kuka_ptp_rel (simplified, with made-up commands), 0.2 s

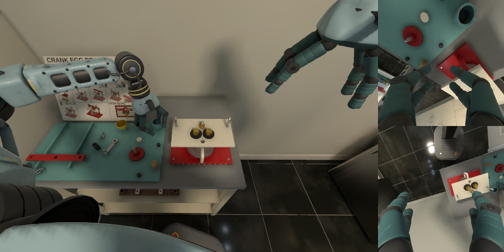R joints 152 29 -120 94 -38 94 142, 403 -118 421, 0 0 -100, 0 100 0, 112, tips 19 -66 131, 19 66 131, -19 66 131, -19 -66 131. L joints 102 68 -105 113 -73 81 14, 411 246 160, -12 -22 -97, 88 -47 0, 34, tips 19 24 131, 19 -26 131, -19 -25 131, -19 25 132. Torso joints 732. Base. Camera 125 25 586, 60 19 -78, 30 -95 0

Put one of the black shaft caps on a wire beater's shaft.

R: PTP_REL {A1 0.10, A2 0.00, A3 0.05, A4 0.11, A5 0.05, A6 -0.01, A7 0.11}
L: PTP_REL {A1 -5.10, A2 -1.25, A3 -1.92, A4 -1.61, A5 -3.54, A6 -5.58, A7 -1.06}
L: GRIP(26.1)
L: SET_thumb({thumb_x 0.0, thumb_y -2.9, thumb_z -2.0})
L: SET_index({index_x 0.0, index_y 3.7, index_z -2.0})
L: SET_middle({middle_x 0.0, middle_y 3.8, middle_z -2.0})
L: SET_ring({ring_x 0.0, ring_y -5.1, ring_z -2.0})
